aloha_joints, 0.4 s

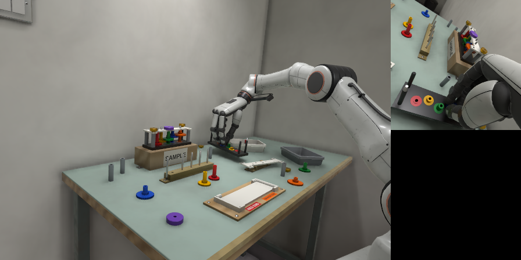R joints 12 45 50 3 116 -142, 715 10 866, 0 10 -100, -1 100 10, 0, tips 23 57 176, 33 76 178, 9 78 178, -14 57 87, -30 57 78. Torso joints 302. Base. Camera -92 573 1065, 87 -46 -17, -45 -89 7
[0.214, 0.791, 0.872, 0.049, 2.023, -2.475, 0.00, 0.023, 0.057, 0.176, 0.033, 0.076, 0.178, 0.009, 0.078, 0.178, -0.014, 0.057, 0.087, -0.030, 0.057, 0.078, 0.302, 0.000, 0.000, 0.000]

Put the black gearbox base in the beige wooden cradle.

[0.214, 0.804, 0.763, -0.010, 2.137, -2.481, 0.00, 0.022, 0.068, 0.172, 0.032, 0.072, 0.176, 0.009, 0.073, 0.175, -0.014, 0.058, 0.081, -0.030, 0.059, 0.073, 0.302, 0.000, 0.000, 0.000]
